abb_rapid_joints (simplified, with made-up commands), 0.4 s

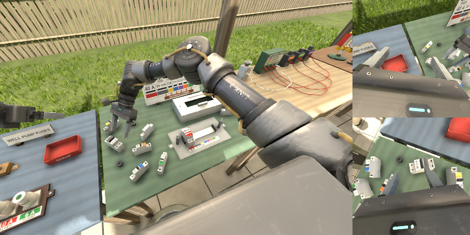R joints 98 -4 -120 63 -35 52 -131, 527 99 974, -41 48 -78, 77 64 -1, 66. L joints 85 59 -64 113 -75 -10 -67, 590 315 1105, 56 -31 -77, -47 -88 0, 110. Torso joints 761. Base. Head -20 49. Camera 124 -26 1453, 62 -23 -75, -35 -94 0
T_ROB_R: MoveAbsJ [97.6,-4.3,-120.4,63.0,-35.2,51.7,-131.2], v10, fine, tool0;
T_ROB_R: g_MoveTo 66.3;
T_ROB_L: MoveAbsJ [85.0,58.7,-63.8,113.1,-74.8,-10.5,-67.0], v10, fine, tool0;
T_ROB_L: g_MoveTo 110.0;
Set_torso [760.5];
Set_base [0.0,0.0,0.0];
Set_head [-20.2,48.9];

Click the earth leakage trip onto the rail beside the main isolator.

T_ROB_R: MoveAbsJ [95.2,-11.4,-122.5,52.5,-33.8,55.0,-130.5], v150, fine, tool0;
